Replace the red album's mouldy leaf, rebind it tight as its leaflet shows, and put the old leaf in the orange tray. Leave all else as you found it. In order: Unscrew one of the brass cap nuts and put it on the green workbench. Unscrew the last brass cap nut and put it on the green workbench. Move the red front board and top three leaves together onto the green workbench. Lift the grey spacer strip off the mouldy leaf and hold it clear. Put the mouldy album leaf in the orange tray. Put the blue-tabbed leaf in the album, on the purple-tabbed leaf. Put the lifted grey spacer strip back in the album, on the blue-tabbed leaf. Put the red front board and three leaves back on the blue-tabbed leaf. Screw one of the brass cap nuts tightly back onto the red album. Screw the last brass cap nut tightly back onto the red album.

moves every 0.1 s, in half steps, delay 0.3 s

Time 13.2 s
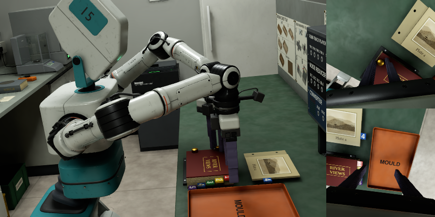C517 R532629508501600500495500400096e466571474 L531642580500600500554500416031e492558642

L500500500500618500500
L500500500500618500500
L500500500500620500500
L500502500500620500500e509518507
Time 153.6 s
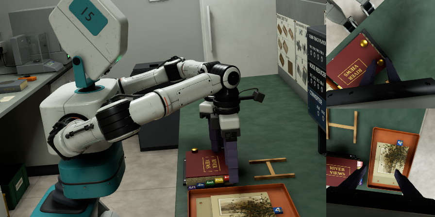C517 R532629508500600500495500400096e466572473 L531641580500600500547500588031e504584649

L500500500500380500500e496482499
L500500500500380500500
L500498500500382500500
L500500500500382500500
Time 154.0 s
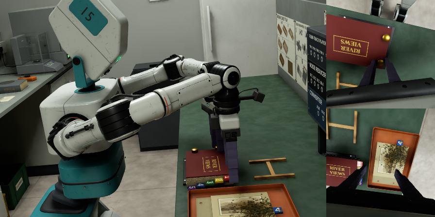C517 R532629508500600500495500400096e466572473 L531642580500600500460500592031e503582649

L500500500498380500500
L500500500498380500500
L500500500500382500500e492480499
L500500500500382500500
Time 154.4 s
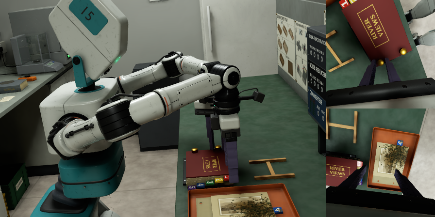C517 R532630508500600500495500400096e466572473 L531642580500600501403500526031e503578649

L500498500500380500500
L500500500500380500500
L500500498500382500500
L500500500500382500500
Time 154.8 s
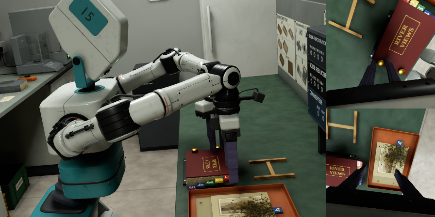C517 R532630508500600500494500400096e466572473 L531641580500600500420500440031e501575649

L500500500500382500500
L500500500500380500500e489474492
L500500500500380500500
L500498500500382500500
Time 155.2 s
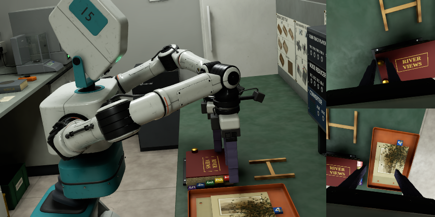C517 R532629508500600500495500400096e466572473 L531641580500600500508500400031e500570648

L500500500500382500500
L500500500500380500500
L500500500500380500500
L500500500500390500469
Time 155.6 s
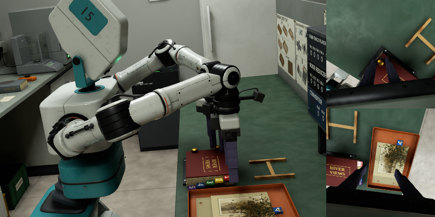C517 R532629508500600500495500400096e466572473 L531641580500600500576500435031e498566647

L500500500500432502500
L500500500500476502500
hold
hold
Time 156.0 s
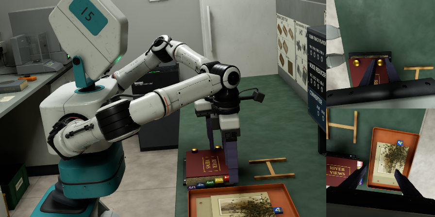C517 R532629508500600500495500400096e466572473 L531641580500600500599500512031e495562645

hold
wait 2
L500500500500550498500
L500500500500600498500
L500500500500618500500
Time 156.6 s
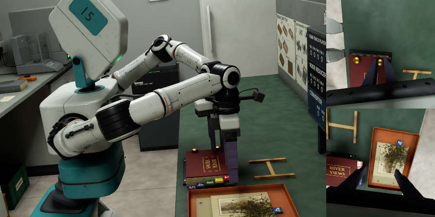C517 R532629508500600500495500400096e466572473 L531641580500600500599501517021e495561645

L500500500500618500500
L500500500500618500500e509518507
L500500500500620500500
L500500500500620500500
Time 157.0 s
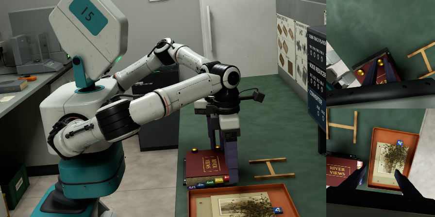C517 R532629508500600500495500400096e466572473 L531641580500600500586500449021e497565646

L500500500500618500500
L500500500500618500500
L500500500500620500500
L500500500500620500500
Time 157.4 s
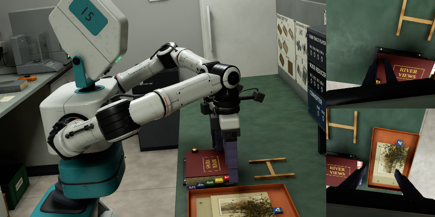C517 R532629508500600500495500400096e466572473 L531641580500600500513500401021e499569648

L500500500500618500500e506514501
L500500498500618500500
L500500498500620500500
L500500498500620500500
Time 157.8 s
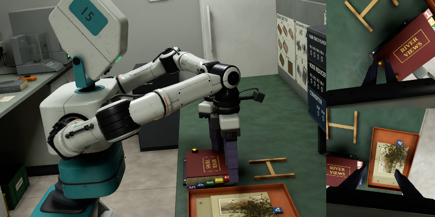C517 R532629508500600500495500400096e466572473 L531641580500600500431500428021e501574649

L500500500500620500500
L498500500500618500500
L498500500500618500500
L498500500500620500500e502506500
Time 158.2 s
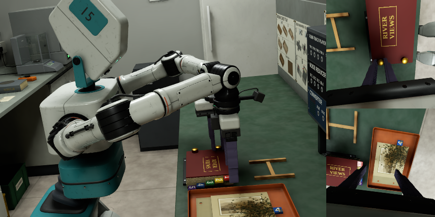C517 R532629508500600500495500400096e466572473 L531642580500600500400500509021e502578649

L498500500500620500500
L498500500500620500500
L500500500500620500500
L500500500500618500500
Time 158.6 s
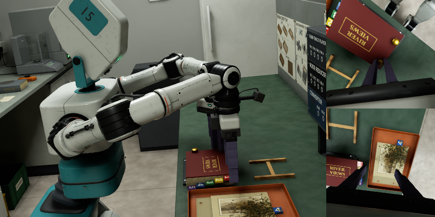C517 R532629508500600500495500400096e466572473 L531642580500600500445500584021e503580650

L500500500502618500500
L500500500502620500500
L500500500500612500510
L500500500500568500500
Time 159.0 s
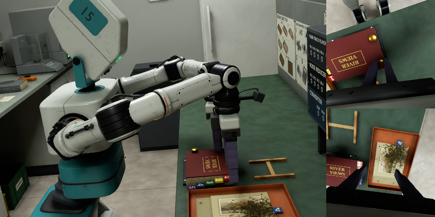C517 R532629508500600500495500400096e466572473 L531642580500600500531500595021e504583650

L500500500500524500500
hold
hold
hold
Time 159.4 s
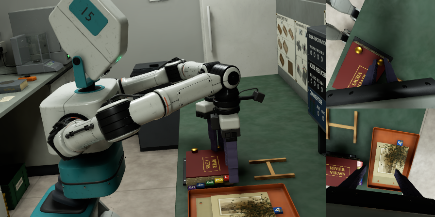C517 R532629508500600500495500400096e466572473 L531642580500600500582500557031e504585649

L500500500500450500500
L500500500500400500500e498486500
L500500500500382500500
L500500500500382500500
L500500500500380500500
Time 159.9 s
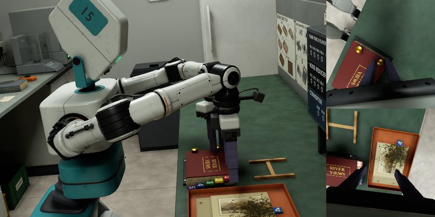C517 R532629508500600500495500400096e466572473 L531642580500600500565500576031e504584649

L500500500500380500500
L500500500500380500500
L500500500500382500500e494482501
L500500500500382500500
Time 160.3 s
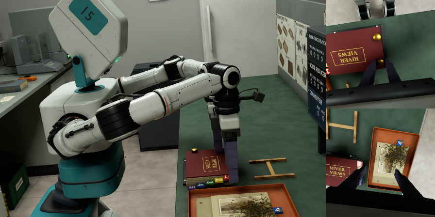C517 R532630508500600500495500400096e466572473 L531642580500600500493500600031e504582649

L500498500500380500500
L500500500498380500500
L500500500498382500500
L500500500500382500500
